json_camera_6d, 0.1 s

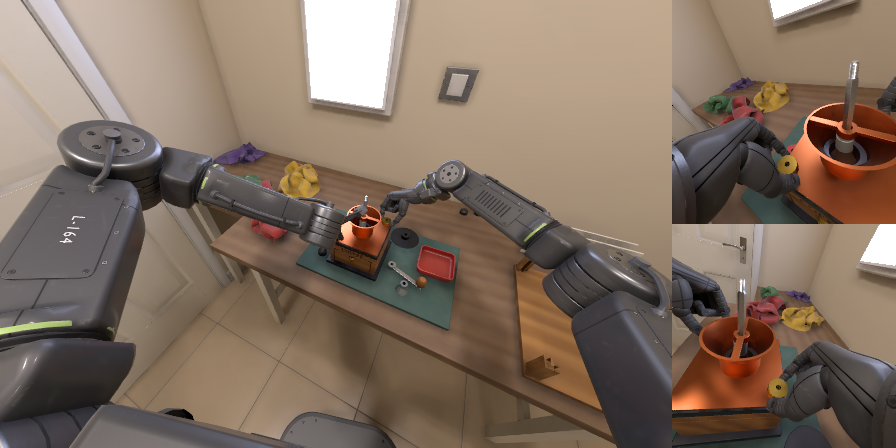R 146 -12 636, -34 83 45, -60 -56 57, 13, tips 13 21 105, 13 57 105, 6 37 54, -8 33 49, -18 33 44. L 4 23 600, 38 49 78, 49 61 -62, 12, tips 12 -22 104, 14 -57 106, 5 -37 55, -8 -33 49, -18 -34 44. Base. Camera 570, 0 -71 -70
{"right": {"position": [0.146, -0.012, 0.636], "rotation": [-0.723, 0.075, -0.687, -0.602, -0.556, 0.573], "gripper": 0.013, "thumb": [0.013, 0.021, 0.105], "index": [0.013, 0.057, 0.105], "middle": [0.006, 0.037, 0.054], "ring": [-0.008, 0.033, 0.049], "little": [-0.018, 0.033, 0.044]}, "left": {"position": [0.004, 0.023, 0.600], "rotation": [0.785, -0.619, 0.006, 0.488, 0.613, -0.622], "gripper": 0.012, "thumb": [0.012, -0.022, 0.104], "index": [0.014, -0.057, 0.106], "middle": [0.005, -0.037, 0.055], "ring": [-0.008, -0.033, 0.049], "little": [-0.018, -0.034, 0.044]}, "base": [0.000, 0.000, 0.000]}

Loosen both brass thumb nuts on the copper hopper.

{"right": {"position": [0.146, -0.010, 0.635], "rotation": [-0.885, -0.185, -0.427, -0.194, -0.687, 0.700], "gripper": 0.016, "thumb": [0.013, 0.018, 0.105], "index": [0.013, 0.060, 0.105], "middle": [0.006, 0.037, 0.055], "ring": [-0.008, 0.034, 0.048], "little": [-0.018, 0.033, 0.045]}, "left": {"position": [0.004, 0.022, 0.601], "rotation": [0.899, -0.350, -0.264, 0.064, 0.701, -0.711], "gripper": 0.016, "thumb": [0.012, -0.018, 0.104], "index": [0.014, -0.059, 0.106], "middle": [0.005, -0.037, 0.055], "ring": [-0.008, -0.034, 0.049], "little": [-0.018, -0.034, 0.045]}, "base": [0.000, 0.000, 0.000]}
